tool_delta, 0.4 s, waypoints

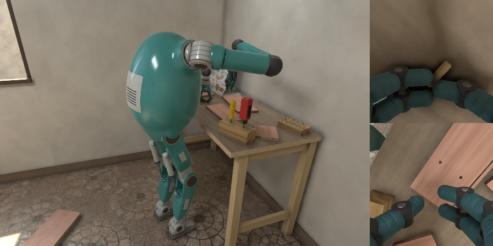R 265 355 1327, -14 99 -1, 54 9 84, 14, tips 0 -16 145, 12 15 146, -12 15 147. L 154 566 1652, -1 100 0, 85 1 -53, 0, tips 0 10 129, 12 -7 130, -12 -5 129. Base. Camera 1325, 0 41 91, 100 -1 0

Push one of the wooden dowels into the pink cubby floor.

R500500500500500500501t500500500i500501500m500501500 L500500501t500497499i500503499m500501500 B500500500
